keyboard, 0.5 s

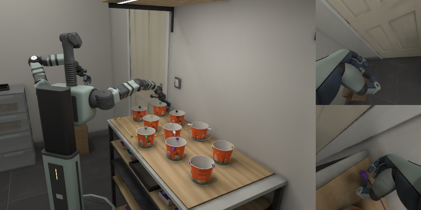R 80 662 1818, 3 98 -22, 75 13 65, 14, tips 14 21 90, 14 58 92, 5 37 62, -9 34 55. L -559 458 1853, 16 99 -4, -30 1 -95, 14, tips 14 -21 90, 14 -58 92, 5 -37 62, -8 -34 55. Base. Camera 677, 1 32 95, 100 -2 0

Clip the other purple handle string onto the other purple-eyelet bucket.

R> f3 x6 thumb 0 6 0 index 0 -5 0
